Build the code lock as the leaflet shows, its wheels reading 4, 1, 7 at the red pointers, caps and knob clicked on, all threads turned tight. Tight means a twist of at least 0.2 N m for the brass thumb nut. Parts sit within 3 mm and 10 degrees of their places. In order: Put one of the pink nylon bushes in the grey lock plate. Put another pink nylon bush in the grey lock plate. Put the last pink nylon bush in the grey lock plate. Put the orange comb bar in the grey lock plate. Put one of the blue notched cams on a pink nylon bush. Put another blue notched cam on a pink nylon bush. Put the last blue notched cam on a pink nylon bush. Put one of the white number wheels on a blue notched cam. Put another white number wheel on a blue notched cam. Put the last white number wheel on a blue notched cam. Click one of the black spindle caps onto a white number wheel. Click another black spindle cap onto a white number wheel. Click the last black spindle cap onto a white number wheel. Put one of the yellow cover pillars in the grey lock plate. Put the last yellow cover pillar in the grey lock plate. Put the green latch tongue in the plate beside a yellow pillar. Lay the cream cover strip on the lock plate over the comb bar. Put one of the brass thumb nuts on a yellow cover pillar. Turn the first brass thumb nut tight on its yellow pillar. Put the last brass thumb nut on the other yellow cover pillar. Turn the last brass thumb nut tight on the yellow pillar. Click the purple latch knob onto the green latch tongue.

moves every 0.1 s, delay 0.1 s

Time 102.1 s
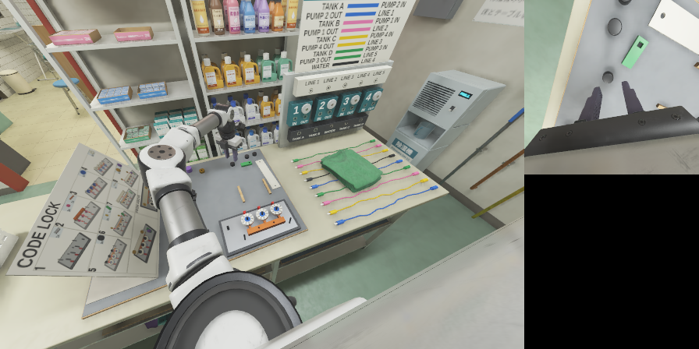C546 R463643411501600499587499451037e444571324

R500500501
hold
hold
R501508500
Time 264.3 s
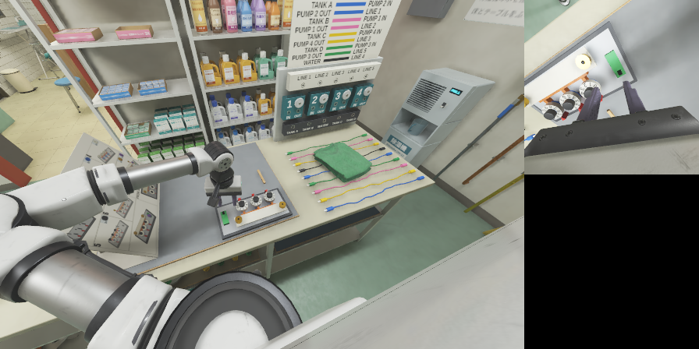C546 R466635344495600503401496491041e410555277

R462500543505487503500
R462501543505487503500
R462500544505487504500
R463500544505486503500
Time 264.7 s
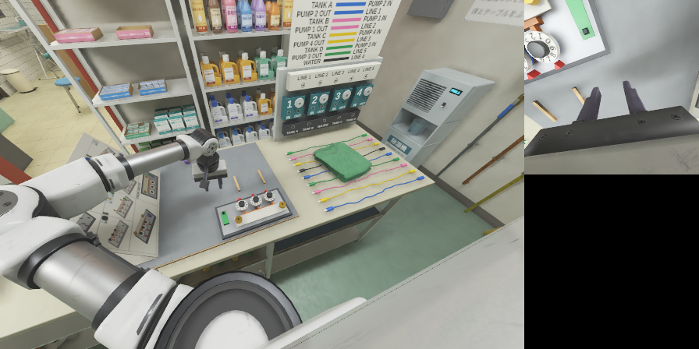C546 R450635362490599508405493471041e411556282

R463500544506486503500
R462500544506487503500
R462500544506487503500
R462500544506487503500
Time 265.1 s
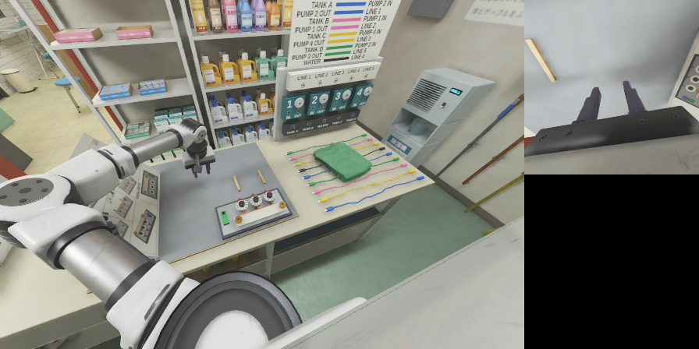C546 R435634381485598512413492452041e414559290

R463499544506487502500
R463499544507487502500
R462500544507487502500
R462503544507487502500
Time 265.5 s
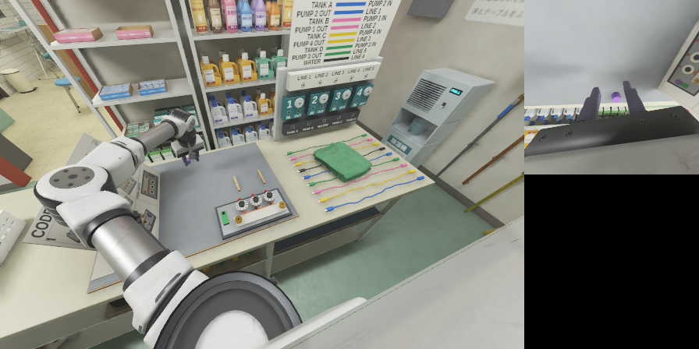C546 R419634399479596517424495436041e420564301

R465507542507488502500
R475516531505492502500
R486522518503495502500
R494517508
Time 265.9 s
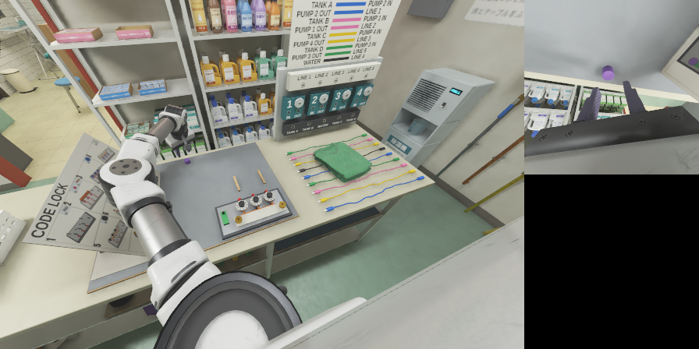C546 R405638415475595520435499424041e431572314

hold
hold
hold
R501508501501500500500
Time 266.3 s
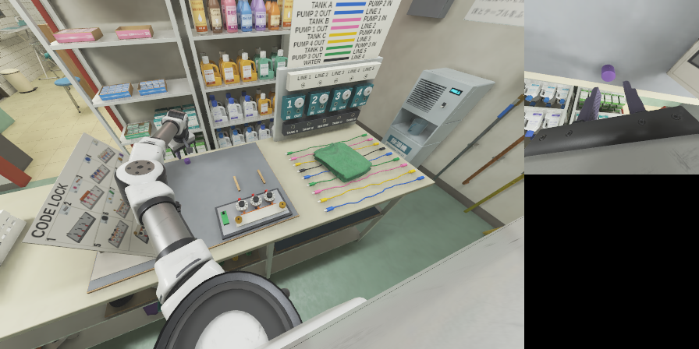C546 R404642417474594521437500422041e433575316

R502515501
R501518500
R501516500
R501514500
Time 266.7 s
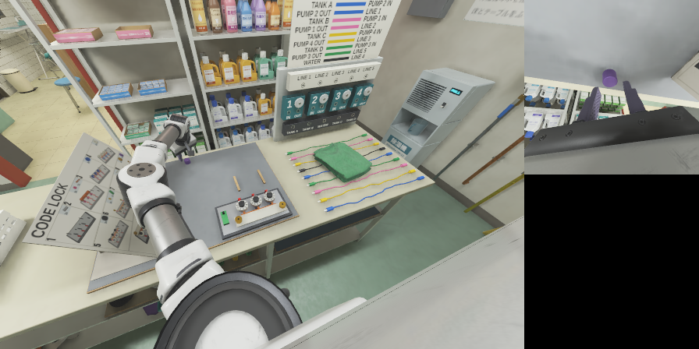C546 R404647417474594522437500422041e433578316

R500512501
R500507501
R500503500
hold
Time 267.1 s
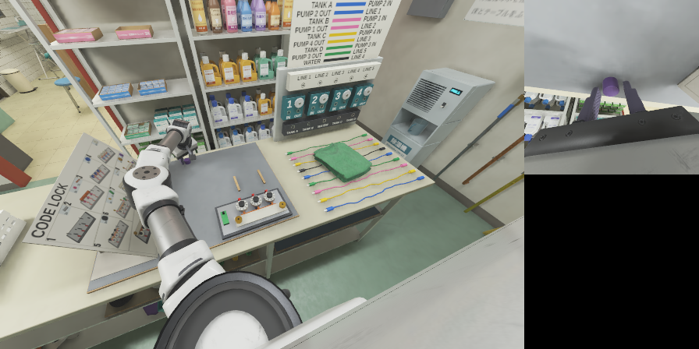C546 R404652417474594522437500422041e434580317

R500500500500500500477
hold
hold
hold
hold
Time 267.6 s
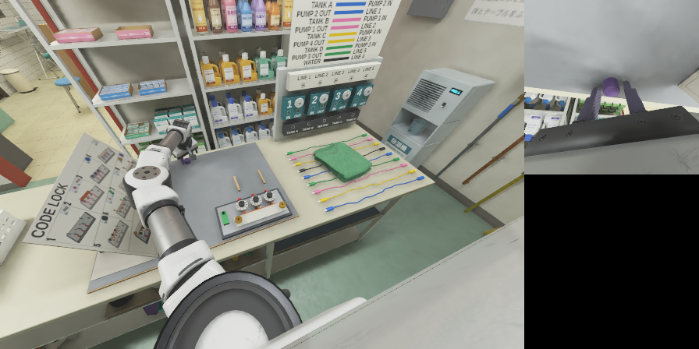C546 R404652418474594522437500422041e434581317

hold
hold
hold
R500484500500500500490
R502468497
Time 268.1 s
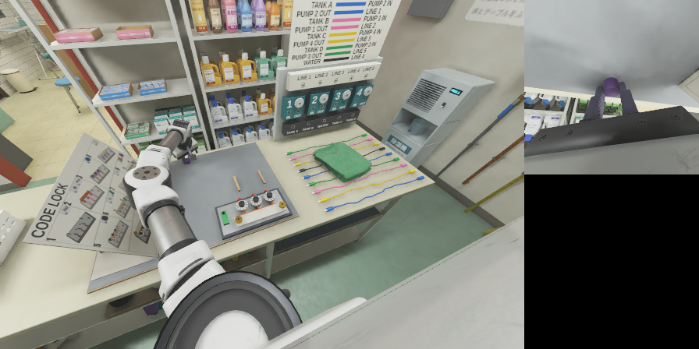C546 R404652418474594522437500422026e434581317

R509460487
R519465474
R526476463
R531486457
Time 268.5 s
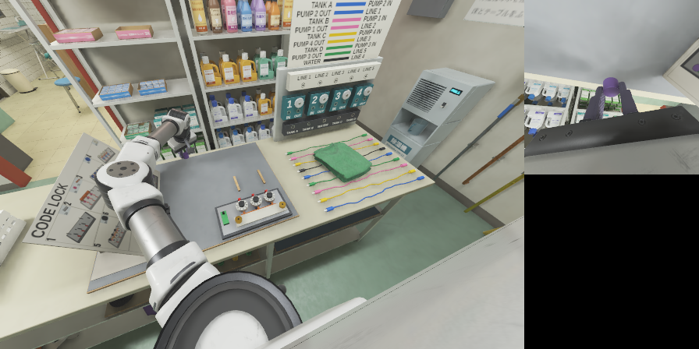C546 R408637412473594522437500422026e427570310

R534494455
R534498454
R534501454e485487470
R534501454e488489473
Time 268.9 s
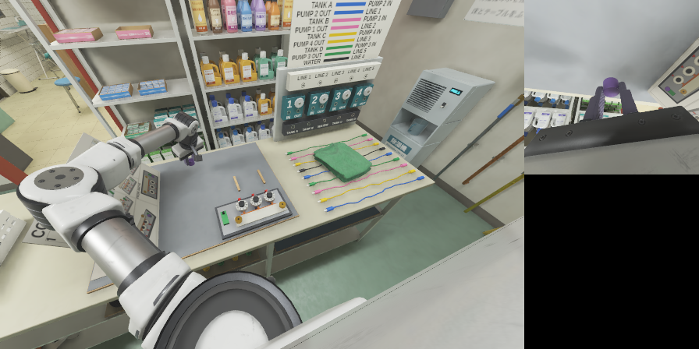C546 R422633394473593523437500423026e417560295

R534501455
R534501455
R534501455
R534501454
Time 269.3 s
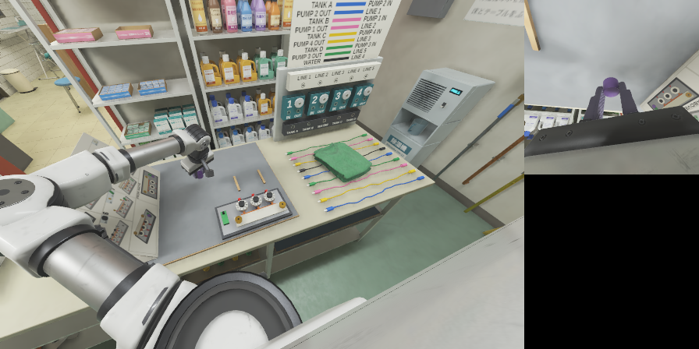C546 R436633375473593523437500423026e413554284

R534501454
R534502455
R534504456
R533507457e495509493
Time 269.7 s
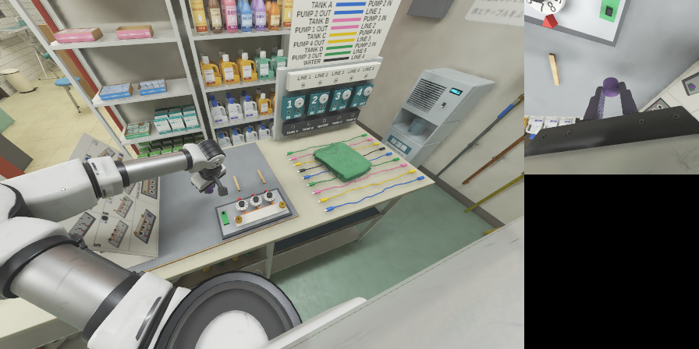C546 R450633356473593523437500423026e411549277

R528511464e491522496
R520514474e494522501
R511511486
hold
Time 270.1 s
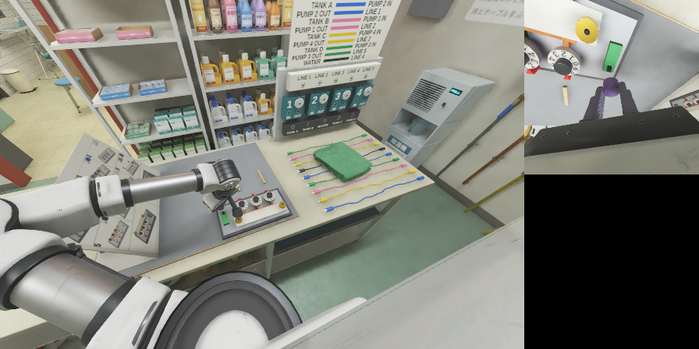C546 R461638341473594523437500422026e409555275

hold
hold
R500505501
R500510501
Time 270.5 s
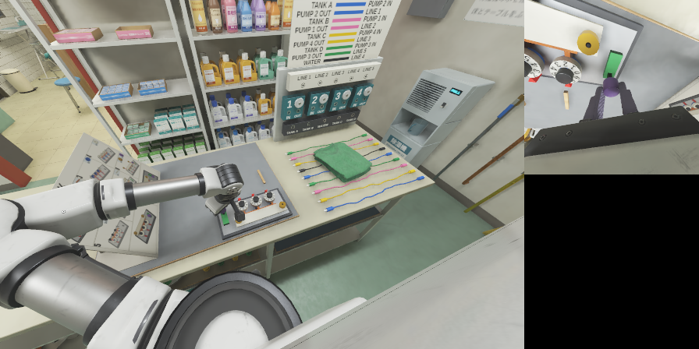C546 R462639340473594522437500422026e409556275

R500510501
R500507500
R500507500
R500507500
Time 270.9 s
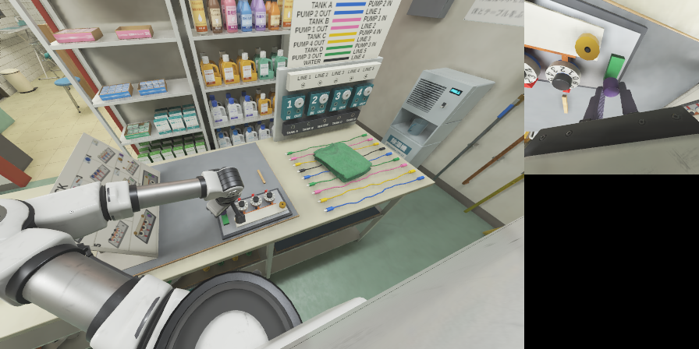C546 R462643340473594522437500422026e409558277

R500507500
R499507500
R499508500
R499510501
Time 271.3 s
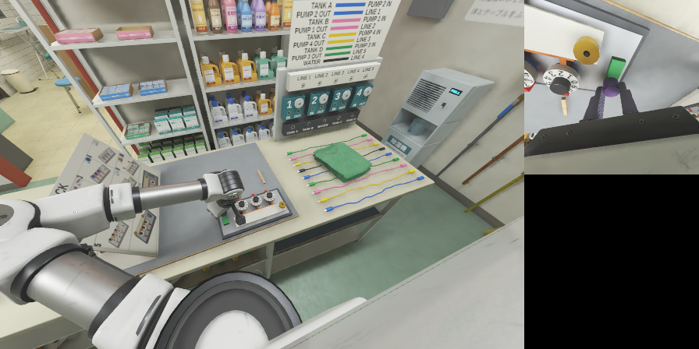C546 R462645340473593523437501423026e409559278

R499510501
hold
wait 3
R499504500
R500499500
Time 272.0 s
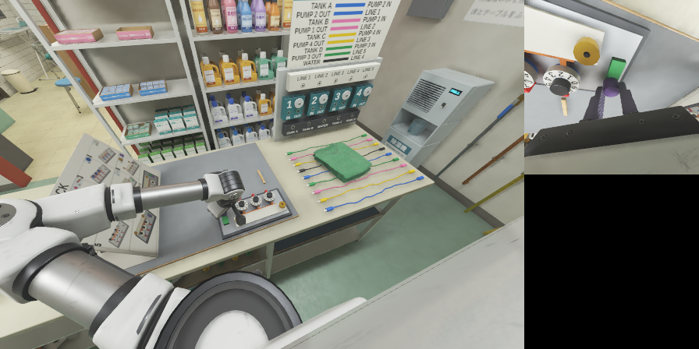C546 R462645340472593523437500423026e409559278

R500498500
hold
hold
hold
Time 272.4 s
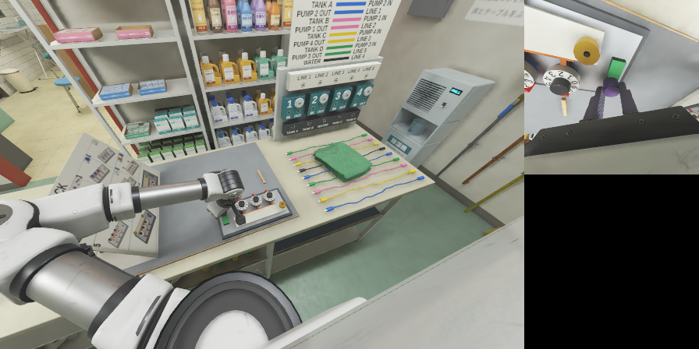C546 R462644340473594522437500422026e409559277

hold
R500498500500500500515
hold
hold
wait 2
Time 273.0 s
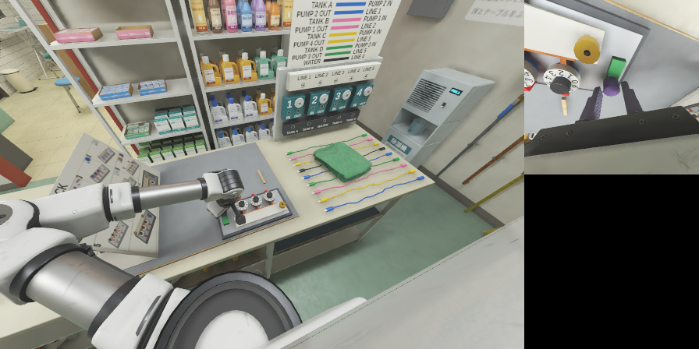C546 R462644340473594522437500422041e409559277

hold
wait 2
R501487501
R503474503499500499539
R509464509497500497500
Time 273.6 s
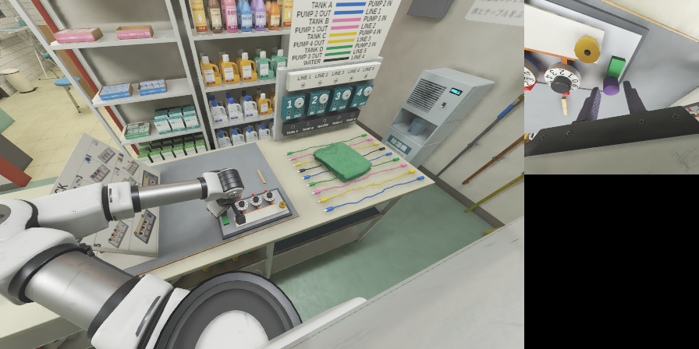C546 R462642340473594522437500422041e409557277

R515462515496499495500
R520462520495500493500
R522465521494500493500e508496519
R520471518495500494500e509497519
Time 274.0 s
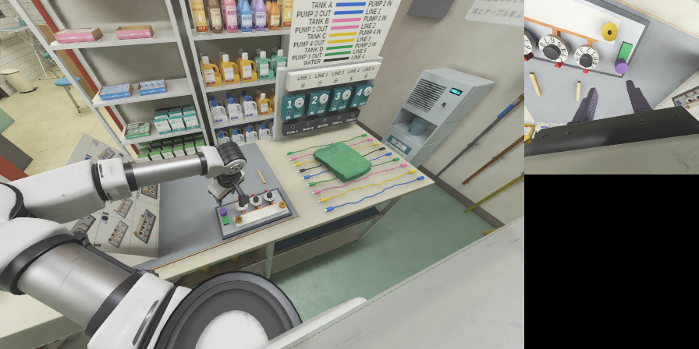C546 R468626345479596517437500422059e412551279

R515479514496500495500
R508488508
hold
hold
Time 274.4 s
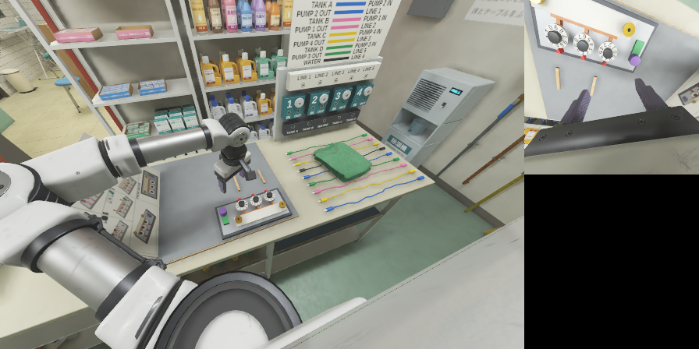C546 R474617351486598511437500422080e415549286

hold
hold
hold
hold
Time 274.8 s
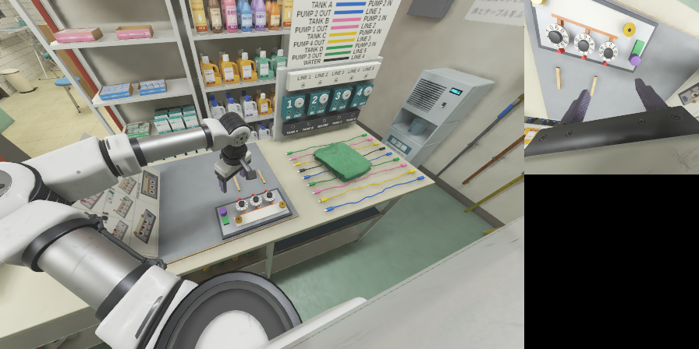C546 R475617351486598511437500422080e415549286

hold
hold
hold
